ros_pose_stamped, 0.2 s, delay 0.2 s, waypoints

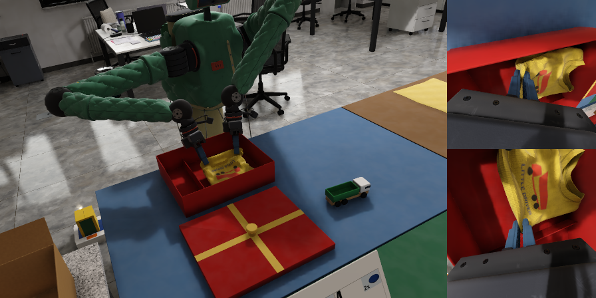R 584 -463 61, 41 8 -91, 90 -20 39, 7. L 616 -333 61, 25 -22 -94, 81 -49 33, 7. Camera 1487 -993 761, -70 48 -53, 62 78 -10
right_pose: {position: {x: 0.5843, y: -0.4634, z: 0.0608}, orientation: {x: 0.751, y: 0.625, z: 0.188, w: 0.103}}
right_gripper: {position: 0.0072}
left_pose: {position: {x: 0.6161, y: -0.3328, z: 0.0612}, orientation: {x: 0.860, y: 0.481, z: 0.057, w: 0.159}}
left_gripper: {position: 0.0071}

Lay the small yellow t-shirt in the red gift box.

right_pose: {position: {x: 0.5644, y: -0.4585, z: 0.0552}, orientation: {x: 0.751, y: 0.625, z: 0.187, w: 0.102}}
right_gripper: {position: 0.0074}
left_pose: {position: {x: 0.5958, y: -0.3273, z: 0.0564}, orientation: {x: 0.859, y: 0.483, z: 0.058, w: 0.160}}
left_gripper: {position: 0.0046}
